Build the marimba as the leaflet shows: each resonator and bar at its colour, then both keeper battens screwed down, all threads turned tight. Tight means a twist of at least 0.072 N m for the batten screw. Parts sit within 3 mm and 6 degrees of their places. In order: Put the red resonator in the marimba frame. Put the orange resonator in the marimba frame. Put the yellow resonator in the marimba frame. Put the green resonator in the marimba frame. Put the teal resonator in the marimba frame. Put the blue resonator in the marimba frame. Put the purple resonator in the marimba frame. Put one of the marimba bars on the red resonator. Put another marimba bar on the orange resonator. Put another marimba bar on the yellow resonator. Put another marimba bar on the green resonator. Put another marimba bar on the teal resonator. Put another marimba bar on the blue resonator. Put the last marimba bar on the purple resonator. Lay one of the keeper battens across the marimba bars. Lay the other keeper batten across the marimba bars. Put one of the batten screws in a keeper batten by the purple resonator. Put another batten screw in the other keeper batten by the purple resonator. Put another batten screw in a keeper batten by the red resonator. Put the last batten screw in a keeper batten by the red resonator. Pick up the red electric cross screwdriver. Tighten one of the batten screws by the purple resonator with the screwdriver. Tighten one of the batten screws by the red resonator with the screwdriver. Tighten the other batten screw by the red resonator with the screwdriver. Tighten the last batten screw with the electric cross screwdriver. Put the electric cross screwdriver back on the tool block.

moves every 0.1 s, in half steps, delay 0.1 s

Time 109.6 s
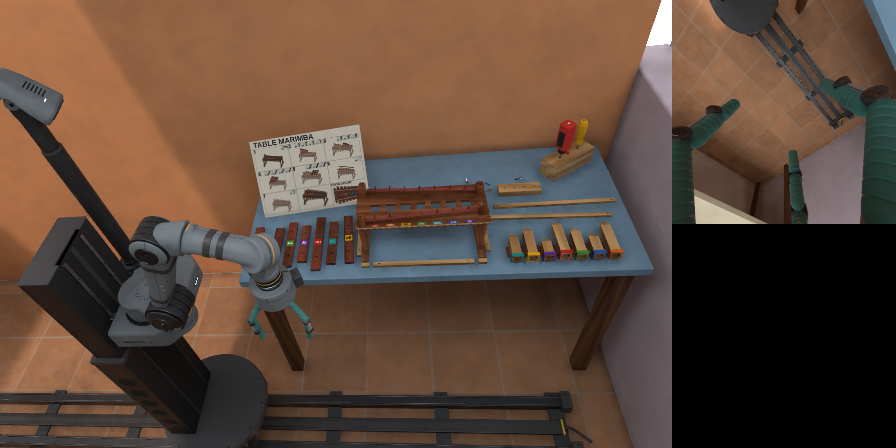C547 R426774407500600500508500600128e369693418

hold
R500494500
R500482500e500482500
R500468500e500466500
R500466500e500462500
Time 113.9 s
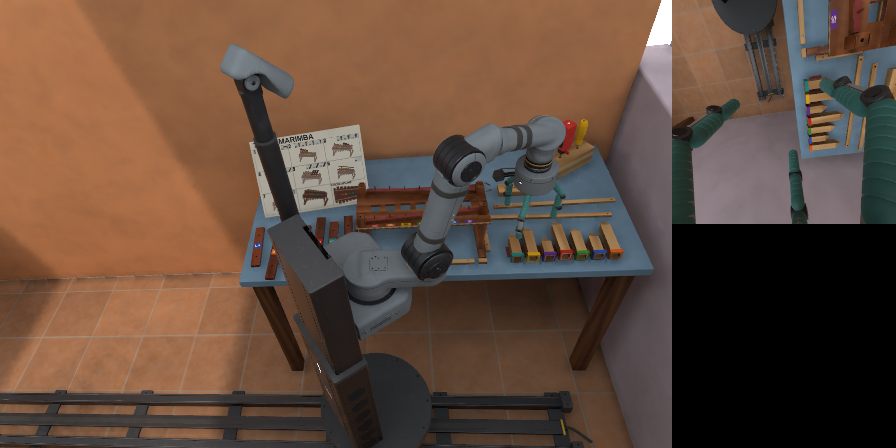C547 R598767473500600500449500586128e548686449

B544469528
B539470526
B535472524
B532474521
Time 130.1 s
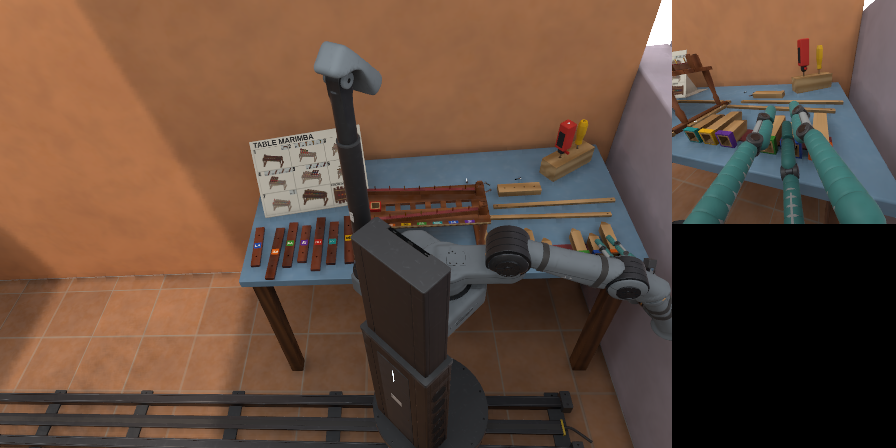C547 R665820478489501599581443509026e635777414

R545540463500528511500
R533536494498520507500
R516530518498512504500
R508520526
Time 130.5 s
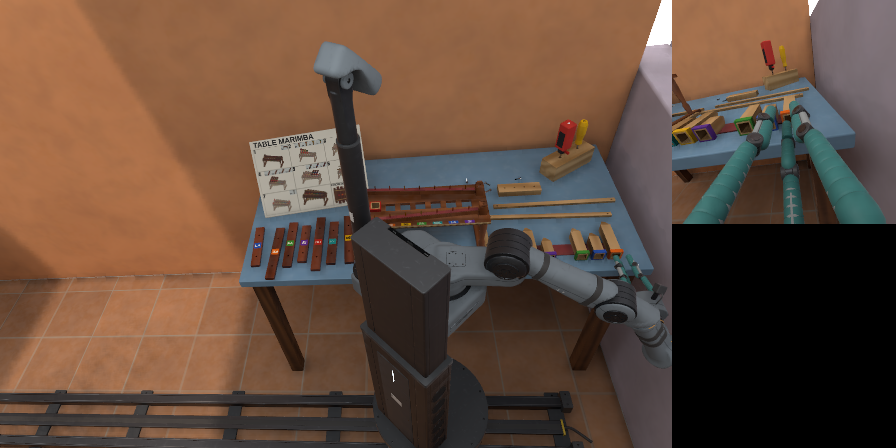C547 R673828471508499600586449493026e631785412

R504510519
hold
hold
hold
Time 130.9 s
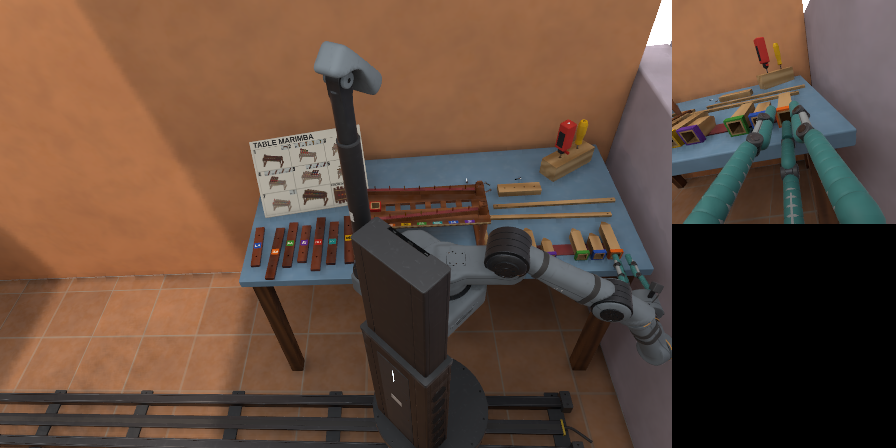C547 R674830474509500600586449492026e631786414

hold
R501502513
R502502526
R500502533
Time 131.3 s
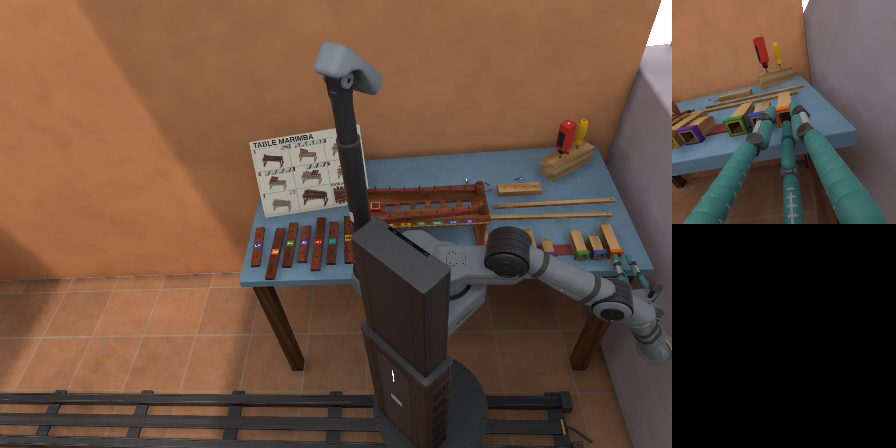C547 R674830476509500600586449492026e632786416

R503502530
R502500526
R502500520
hold
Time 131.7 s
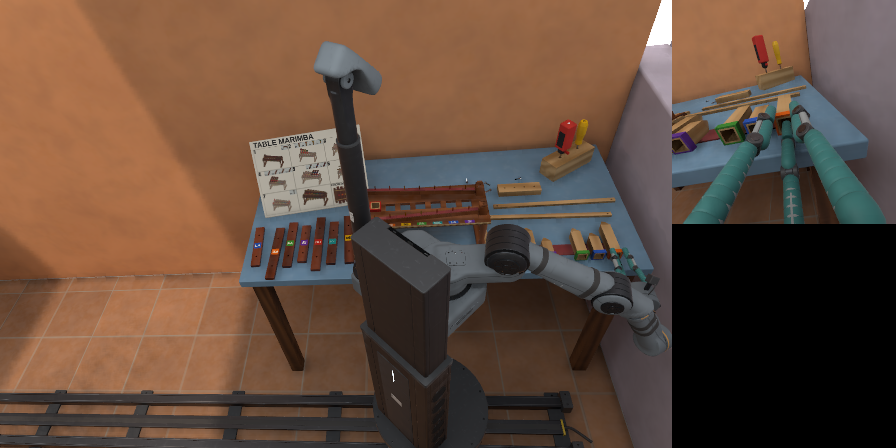C547 R674831482509500600586449492026e633785420

R500500503
R500500500
hold
R500500500500498500474
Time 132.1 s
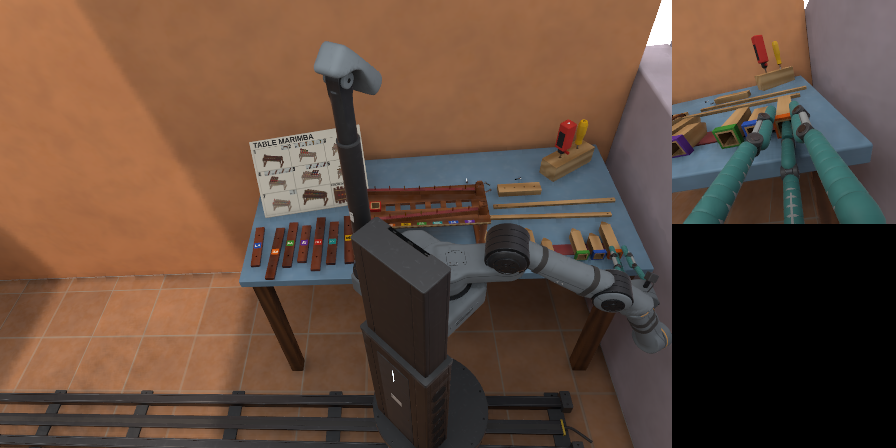C547 R674831483509500600586449492026e633785420

hold
R500500500500500500500
hold
hold
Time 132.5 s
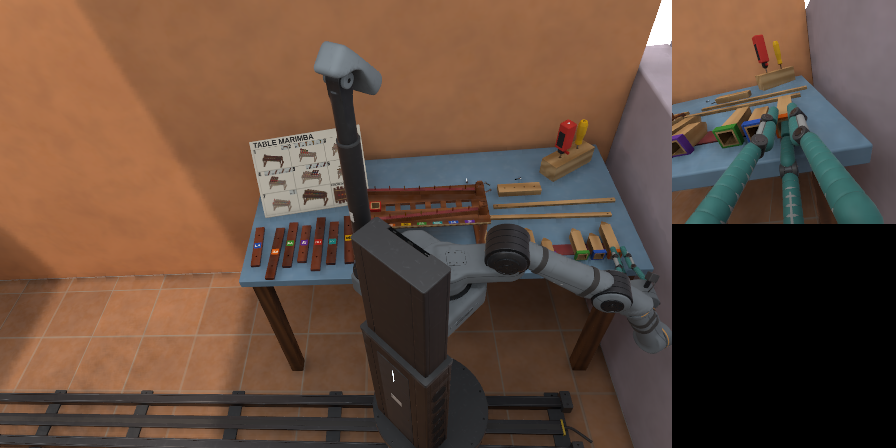C547 R675831483508500600586449493014e633785420

hold
hold
hold
hold
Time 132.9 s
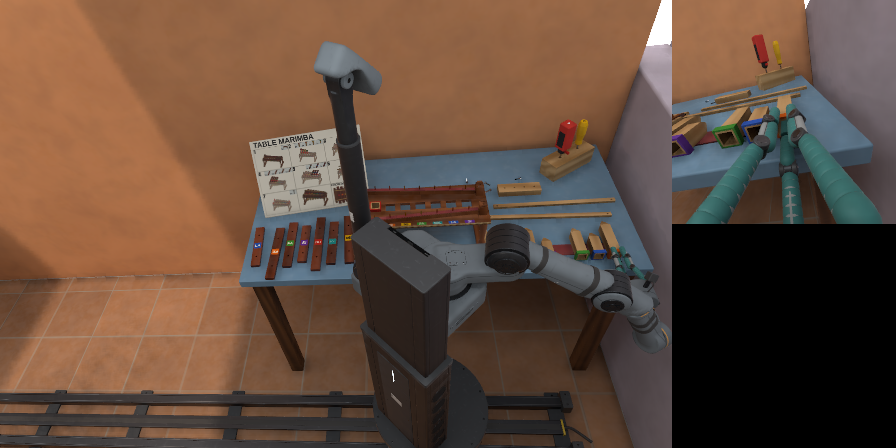C547 R675831483508500600586449493013e633785420

hold
R500496500
R500478500
R498456504499498501500
R489430521494486505500
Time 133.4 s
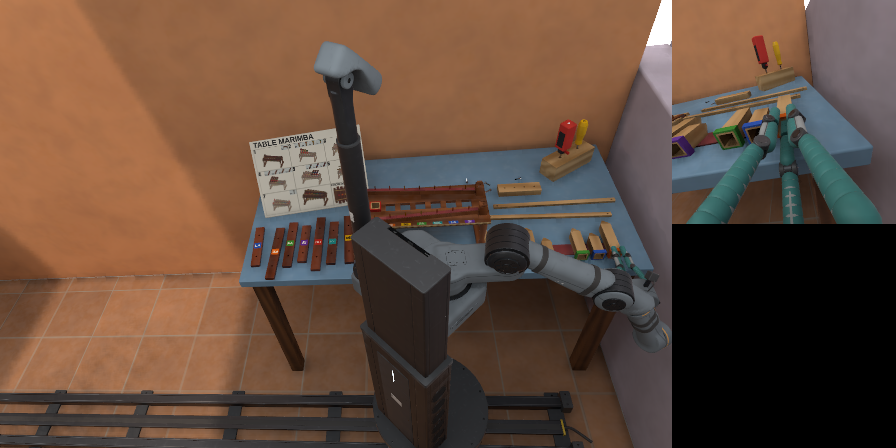C547 R675828483509500600586449492013e635778420

R476410542490472510500
R463398557484464512500
R450394563480460513500
R437396564475460515500
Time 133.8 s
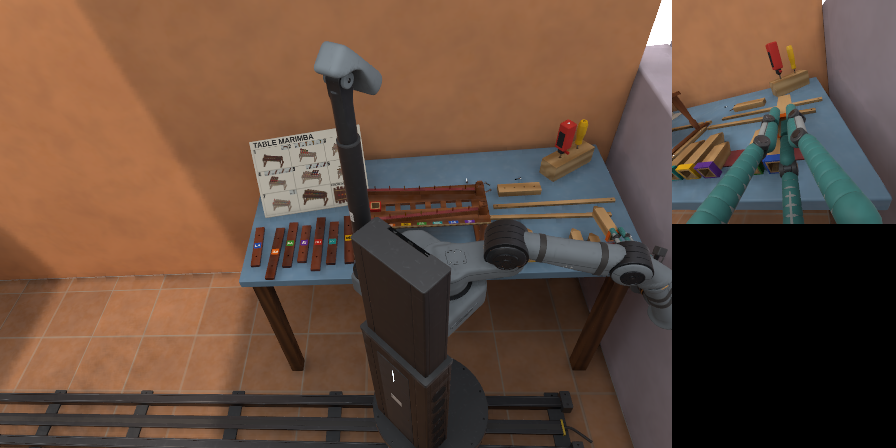C547 R669808492490510599589456514013e641752429

R430400566471462516500
R421408565467466514500
R414414566463468510500
R409418563462472509500
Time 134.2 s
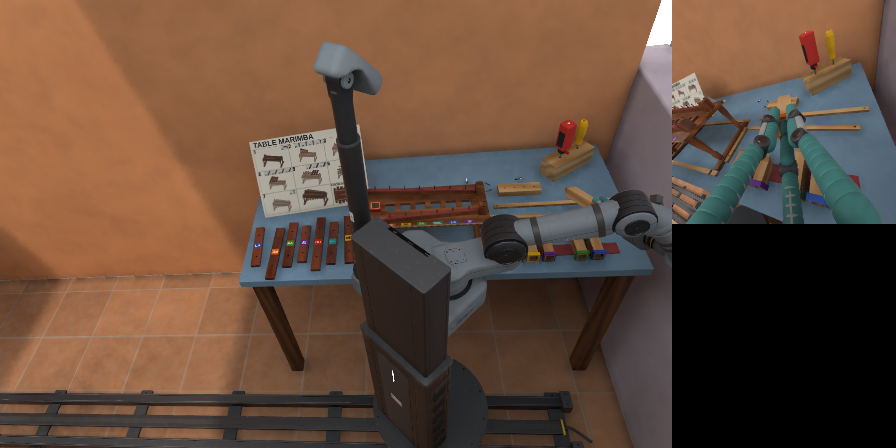C547 R654788506464530588586473544013e634724446

R406422560460476507500
R403424558460482504500
R398428555459486503500
R394432550460488501500
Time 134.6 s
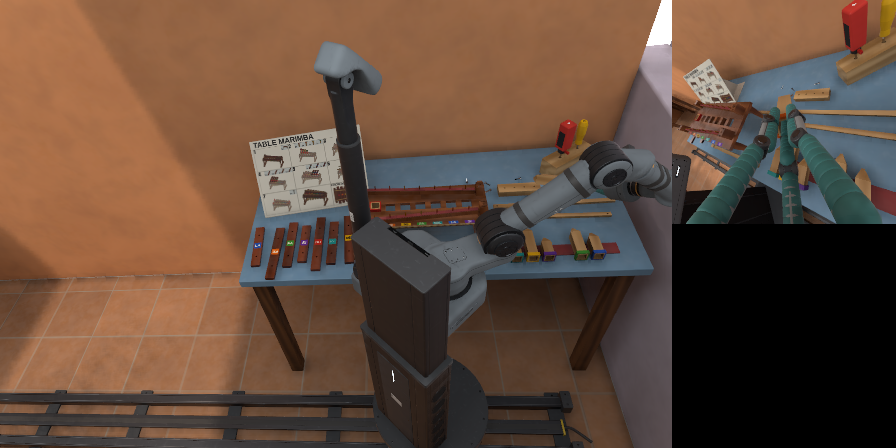C547 R634771519451552570579492561013e616703463

R389434546463490499500
R387438540465492497500
R381444537463494496500
R379452534465496495500
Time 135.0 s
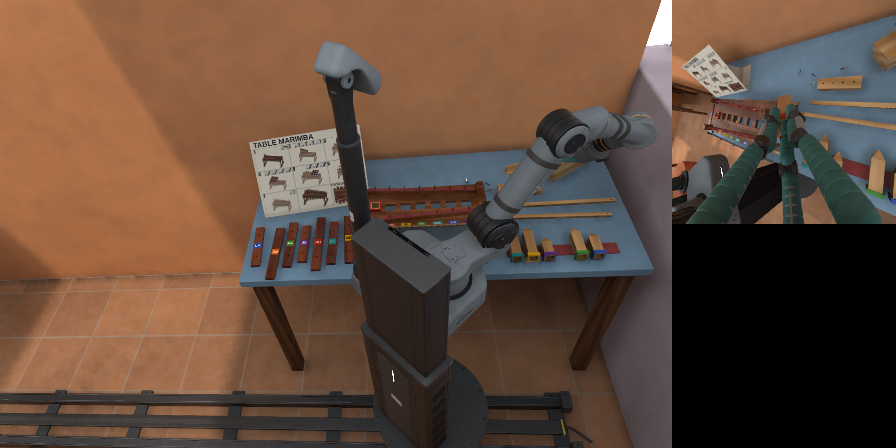C547 R611758529449570550576509565013e592690473

R374456530465498492500
R370462522466498490500
R368470520468500486500
R366478515469500485500
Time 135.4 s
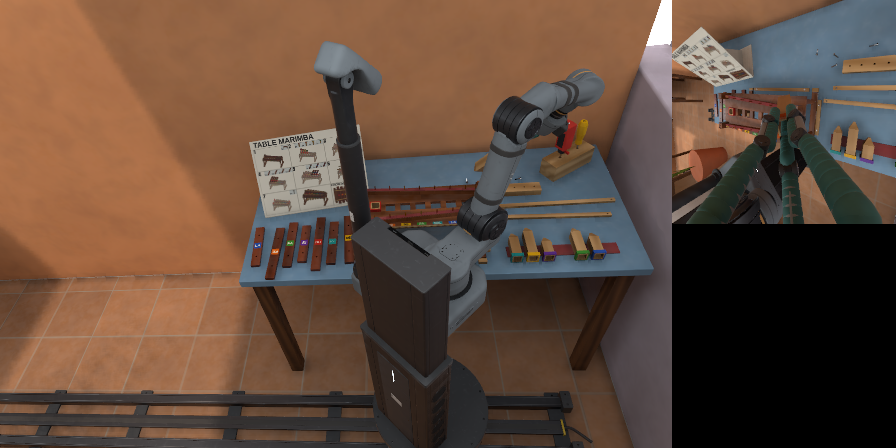C547 R584749535454583530576520561013e568684478

R367484510469502482500
R367492507472504479500
R365498503477504478500
R367504498481506477500
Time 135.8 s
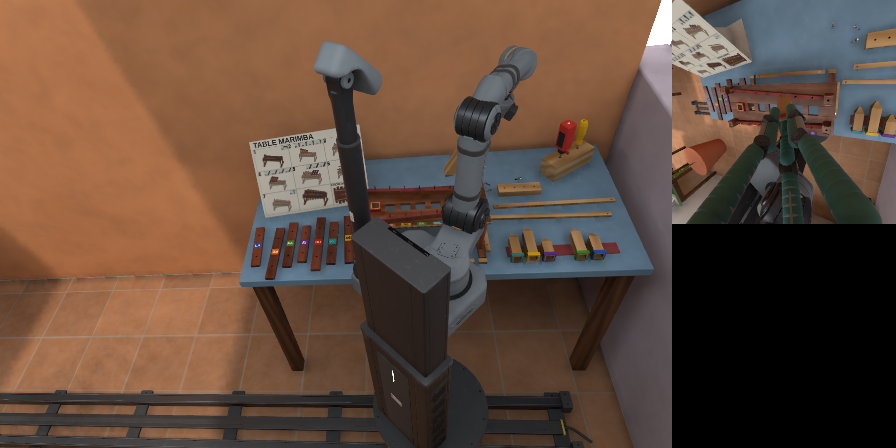C547 R555747538467594512581521555013e547683479

R369510494484508477500
R367516490487508477500
R369522486489508477500
R376524482494508479500
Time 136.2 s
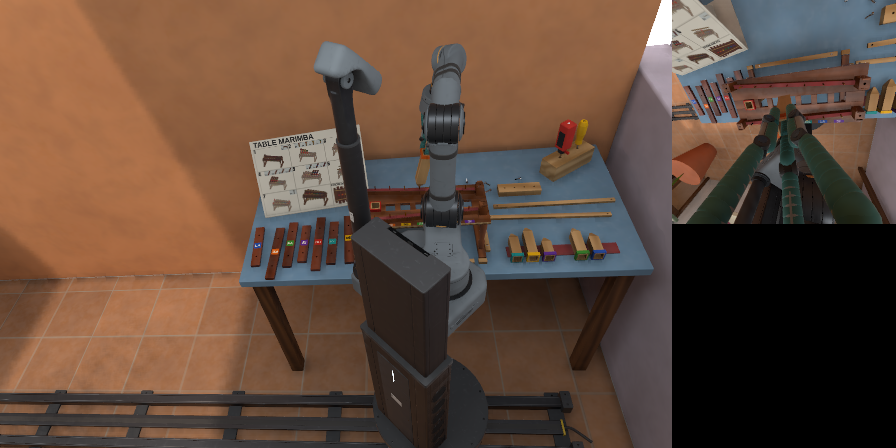C547 R526749538485599502587512548013e529683478

R385526479496508481500
R409530479499506487500
R435534484502504490500
R469534490
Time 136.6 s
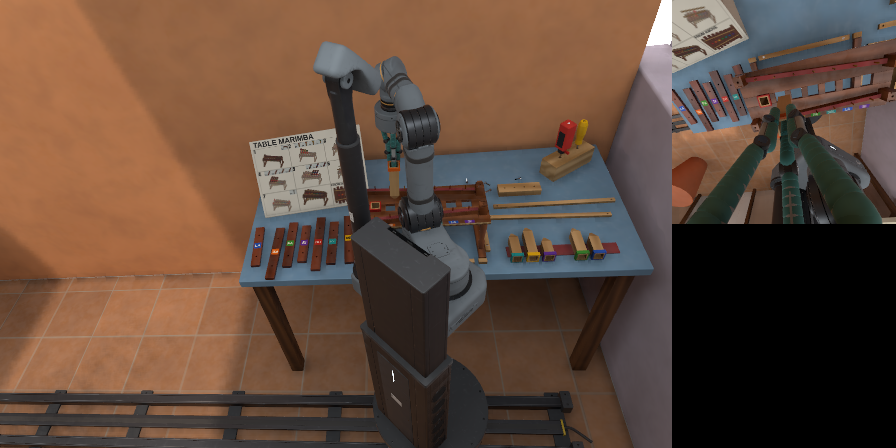C547 R504756534499600500590501544013e517683477

R492530497
R500518500
hold
hold
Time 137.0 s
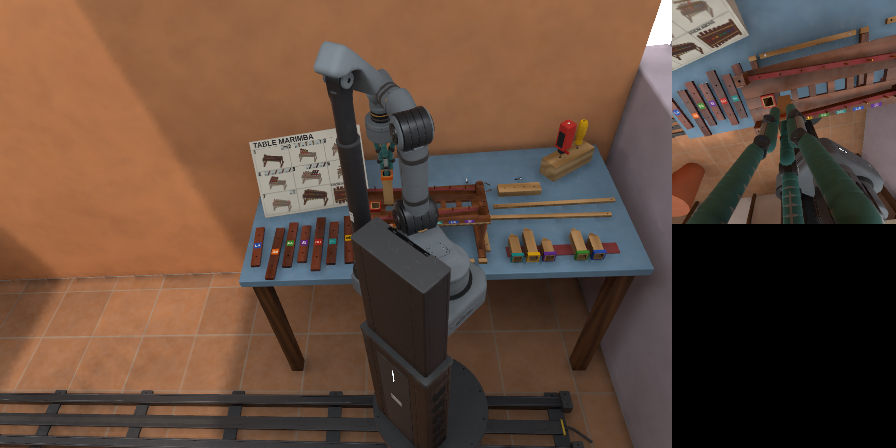C547 R501761534500600500590500543013e516683477

hold
hold
R503518500
R504540499
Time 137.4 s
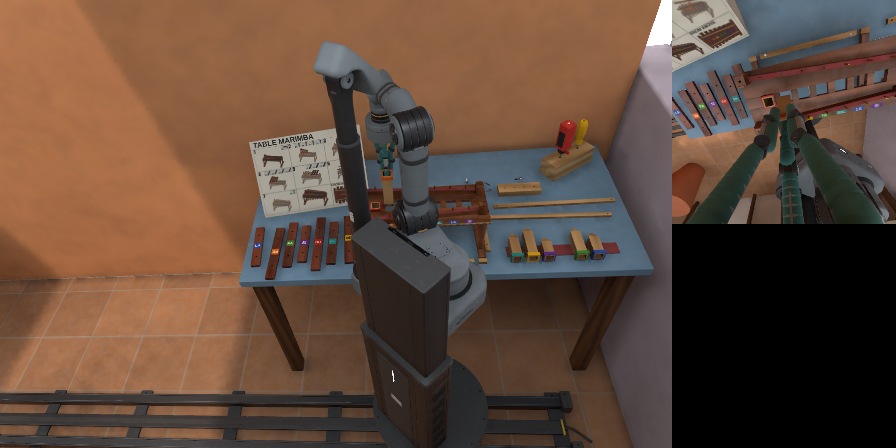C547 R501761534500600500590500543013e516683477

R503564500
R500580500501500499500
R500592500
R500596500
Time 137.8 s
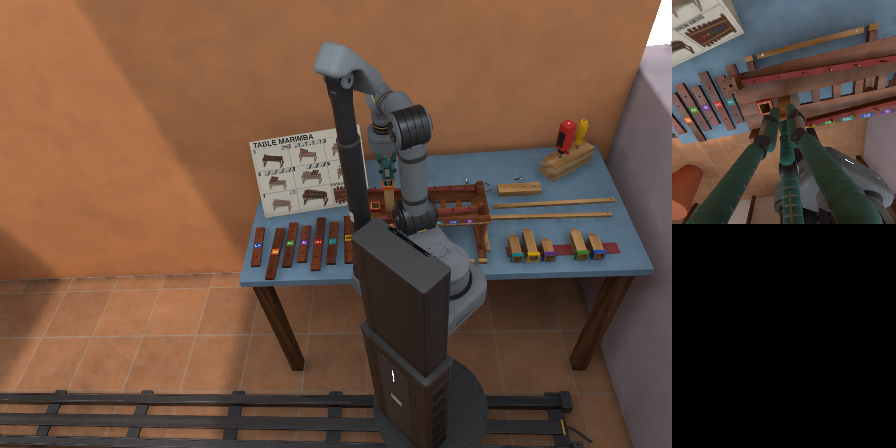C547 R502776533501600500590500543013e514683481

R500584500
R500564500
R501544499
R501530499
